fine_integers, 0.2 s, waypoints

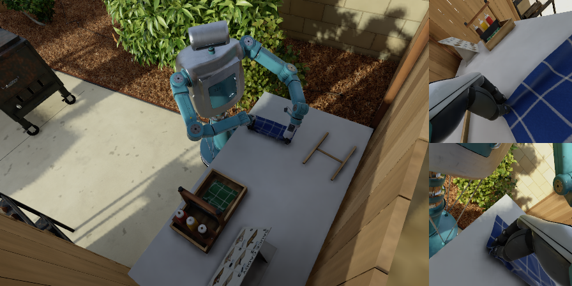R 354 39 24, 0 0 -100, -38 92 0, 0, tips 15 39 124, 24 49 125, 6 48 124. L 586 133 24, 0 0 -100, -39 92 0, 0, tips 16 -36 125, 21 -49 125, 6 -47 125. Base. Camera 1195 -572 1330, -55 22 -81, 55 82 -15
35431,3876,2413,6134,-30794,35,0,1471,3947,12426,2367,4859,12520,554,4765,12422,58562,13294,2389,6195,-30781,29,0,1557,-3598,12454,2109,-4939,12535,613,-4707,12517,0,0,0

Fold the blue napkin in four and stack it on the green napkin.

35578,3602,2081,6125,-30791,34,0,1721,5497,11676,2217,4609,12270,604,4715,12122,58731,12955,2029,6202,-30766,10,0,1757,-5298,11654,2010,-4189,12085,513,-4857,12267,3,-4,0
